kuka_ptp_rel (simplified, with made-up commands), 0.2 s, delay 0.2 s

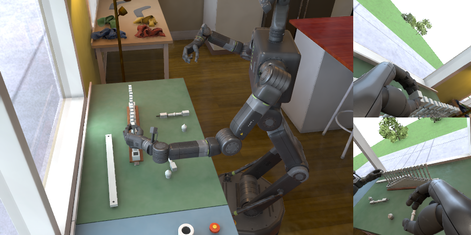R joints 0 52 16 105 111 -76 13, 373 -294 1076, -22 84 -50, 97 25 0, 24, tips 15 27 124, 24 66 125, 6 66 125, -10 40 66, -22 39 59. L joints 27 13 16 65 87 -58 6, 612 246 987, 27 -96 -7, -96 -27 2, 10, tips 15 -33 124, 23 -58 125, 7 -58 125, -10 -43 56, -22 -41 51. Torso joints 376. Base. Camera 287 1373 1893, 9 -80 -59, -99 -10 0

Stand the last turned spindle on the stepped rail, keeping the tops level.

R: GRIP(24.4)
L: PTP_REL {A1 0.05, A2 -0.07, A3 0.03, A4 -0.29, A5 0.07, A6 0.01, A7 -0.30}
L: GRIP(0.0)
